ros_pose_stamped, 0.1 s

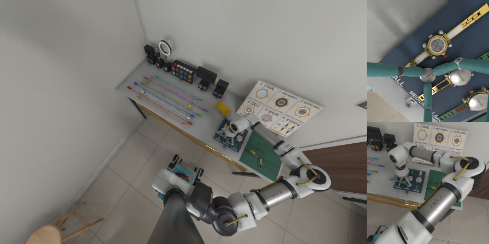R 502 -141 -4, 0 0 -100, 32 -95 1, 22, tips 0 -15 166, 15 9 167, -17 10 167. Base. Camera 136 20 951, 31 18 -93, 49 -87 -1
pose: {position: {x: 0.5023, y: -0.1413, z: -0.0042}, orientation: {x: 0.987, y: 0.163, z: 0.002, w: 0.002}}
gripper: {position: 0.0217}
thumb: {thumb_x: 0.0000, thumb_y: -0.0150, thumb_z: 0.1662}
index: {index_x: 0.0150, index_y: 0.0088, index_z: 0.1669}
middle: {middle_x: -0.0167, middle_y: 0.0098, middle_z: 0.1665}
base: {forward: 0.0000, left: 0.0000, turn_left: 0.000}

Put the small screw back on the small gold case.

pose: {position: {x: 0.5022, y: -0.1412, z: 0.0006}, orientation: {x: 0.987, y: 0.163, z: 0.002, w: 0.003}}
gripper: {position: 0.0066}
thumb: {thumb_x: 0.0000, thumb_y: -0.0118, thumb_z: 0.1650}
index: {index_x: 0.0104, index_y: 0.0057, index_z: 0.1652}
middle: {middle_x: -0.0123, middle_y: 0.0073, middle_z: 0.1641}
base: {forward: 0.0000, left: 0.0001, turn_left: 0.000}
